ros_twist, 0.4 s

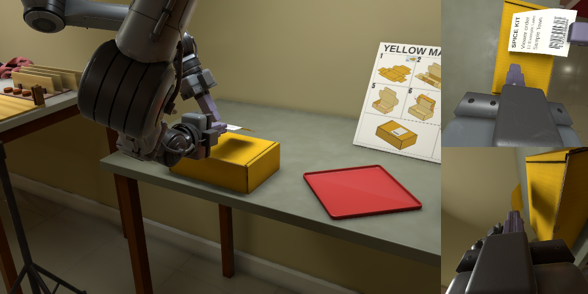R 290 -53 148, 98 -5 -18, -18 2 -98, 0. L 388 19 129, -6 -50 -87, -99 11 0, 0. Base. Camera -557 -537 532, 79 45 -41, 48 -88 -5

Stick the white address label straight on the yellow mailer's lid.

right_twist: {linear: {x: 0.000, y: 0.026, z: -0.086}, angular: {x: 0.00, y: 0.00, z: 0.00}}
right_gripper: {position: 0.003}
left_twist: {linear: {x: 0.000, y: 0.000, z: 0.000}, angular: {x: 0.00, y: 0.00, z: 0.00}}
left_gripper: {position: 0.000}
cmd_vel: {linear: {x: 0.000, y: 0.000}, angular: {z: 0.000}}
